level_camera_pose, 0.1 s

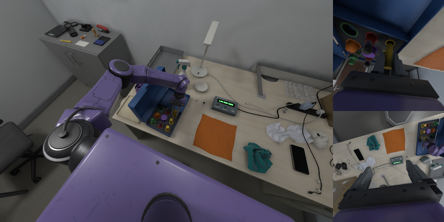R 399 120 167, 0 100 0, -91 0 42, 94. L 58 669 344, -15 87 -48, 96 0 -29, 24. Base. Head 25 62. Camera 748, 0 88 47, 100 0 0
R600530292500600500409500542094 L515667336485587452596500471024 B500500500 E500500

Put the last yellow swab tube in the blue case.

L515668336485587452596500471020
